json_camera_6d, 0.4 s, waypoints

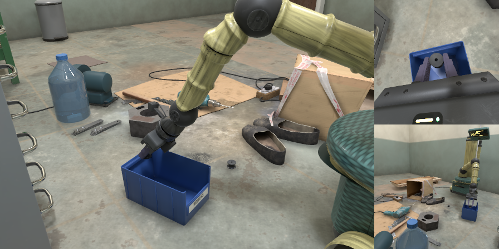R -125 85 984, -52 52 67, 56 -39 73, 30. Camera 675, -2 -89 -46
{"arm": {"position": [-0.125, 0.085, 0.984], "rotation": [-0.643, -0.760, 0.093, 0.562, -0.385, 0.732], "gripper": 0.030}}

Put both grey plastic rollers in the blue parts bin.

{"arm": {"position": [-0.127, 0.151, 1.017], "rotation": [-0.643, -0.760, 0.093, 0.561, -0.385, 0.732], "gripper": 0.000}}
